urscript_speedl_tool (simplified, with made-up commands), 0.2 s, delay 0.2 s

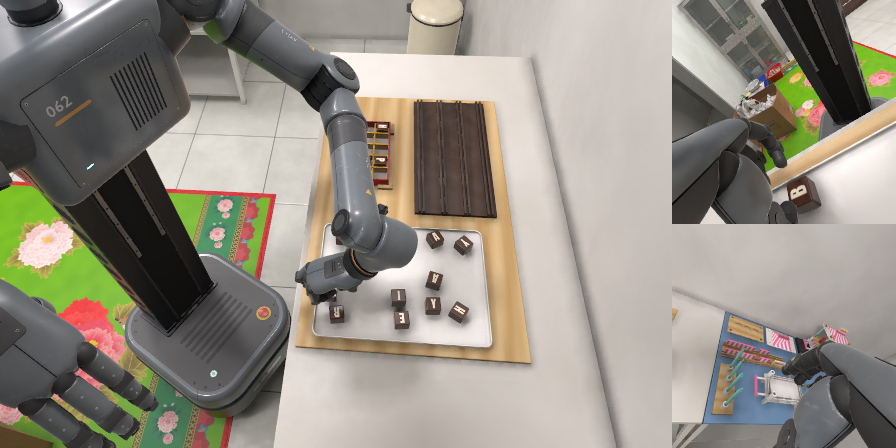R -239 435 129, 0 100 -1, 82 -1 -57, 96, tips 17 -13 122, 29 106 123, 6 107 125, -18 107 121. L -42 838 408, 0 100 1, 100 0 5, 21, tips 17 -20 107, 26 -72 109, 6 -44 75, -13 -40 66. Camera 890, -3 83 56, 100 3 0

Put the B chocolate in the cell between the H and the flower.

right: speedl(in_tool([0.000, 0.000, 0.000, 0.00, 0.00, 0.00]), a=5)
right: rq_move(0)
right: set_thumb([0.000, 0.000, 0.000])
right: set_index([0.000, 0.000, 0.000])
right: set_middle([0.000, 0.000, 0.000])
right: set_ring([0.000, 0.000, 0.000])
left: speedl(in_tool([0.000, 0.000, 0.000, 0.00, 0.00, 0.00]), a=5)
left: rq_move(198)
left: set_thumb([0.000, 0.000, 0.000])
left: set_index([0.000, 0.000, 0.000])
left: set_middle([0.000, 0.000, 0.000])
left: set_ring([0.000, 0.000, 0.000])
